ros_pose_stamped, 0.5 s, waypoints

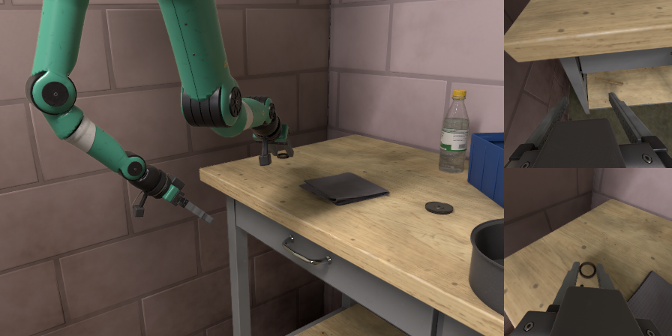R 425 109 967, 65 46 -60, 59 -81 0, 33. L 213 200 815, 72 0 -70, 0 -100 0, 80. Base. Camera -276 -790 1287, 53 79 -30, 83 -56 -3
right_pose: {position: {x: 0.4247, y: 0.1091, z: 0.9668}, orientation: {x: -0.852, y: -0.276, z: -0.424, w: 0.135}}
right_gripper: {position: 0.0326}
left_pose: {position: {x: 0.2133, y: 0.1999, z: 0.8149}, orientation: {x: -0.921, y: 0.002, z: -0.389, w: 0.001}}
left_gripper: {position: 0.0800}
base: {forward: 0.0000, left: 0.0000, turn_left: 0.000}

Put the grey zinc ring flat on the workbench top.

right_pose: {position: {x: 0.3985, y: 0.1684, z: 0.9162}, orientation: {x: -0.838, y: -0.327, z: -0.406, w: 0.158}}
right_gripper: {position: 0.0267}
left_pose: {position: {x: 0.2136, y: 0.1995, z: 0.8145}, orientation: {x: -0.921, y: 0.002, z: -0.389, w: 0.001}}
base: {forward: 0.0000, left: -0.0004, turn_left: 0.000}
